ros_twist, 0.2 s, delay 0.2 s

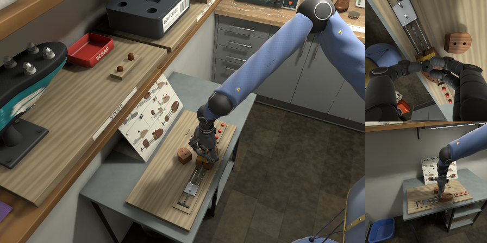R 775 -31 113, 1 0 -100, 86 -51 1, 16, tips 0 -21 158, 15 18 160, -15 18 160. Base. Camera 537 658 1150, 29 -60 -74, -91 -41 -3

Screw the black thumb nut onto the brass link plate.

twist: {linear: {x: 0.001, y: 0.000, z: -0.006}, angular: {x: 0.00, y: 0.00, z: 0.00}}
gripper: {position: 0.001}
thumb: {thumb_x: 0.000, thumb_y: 0.000, thumb_z: 0.000}
index: {index_x: 0.000, index_y: 0.000, index_z: 0.000}
middle: {middle_x: 0.000, middle_y: 0.000, middle_z: 0.000}
cmd_vel: {linear: {x: 0.000, y: 0.000}, angular: {z: 0.00}}
